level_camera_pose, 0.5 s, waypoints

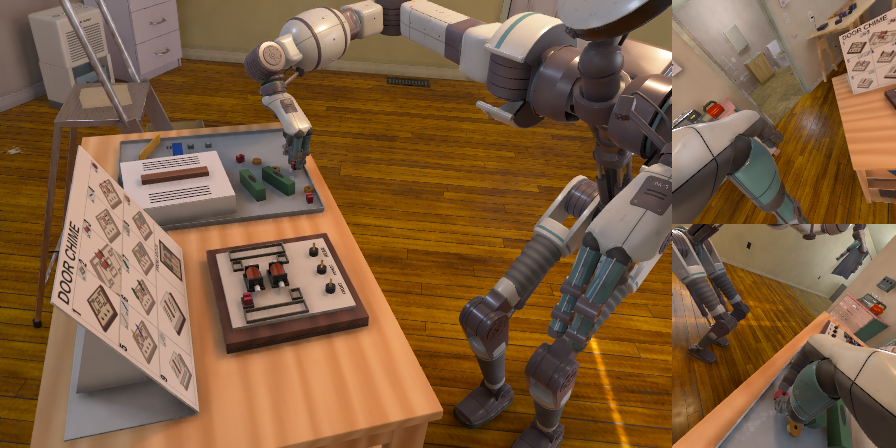R -71 691 1267, 0 100 0, 53 0 -85, 0, tips 21 43 153, 24 71 155, 9 55 82. L 324 437 494, 0 100 0, 72 0 70, 119, tips 22 14 152, 30 -130 154, 6 -130 154. Base. Camera 732, 3 57 82, 100 -5 0
R482673567500600500553500415000t500500500i500500500m500500500 L581609373500600500572500570119t500500500i500500500m500500500 B500500500

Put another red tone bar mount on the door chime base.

R483662548500600500528499404000t502511497i502489496m500501497
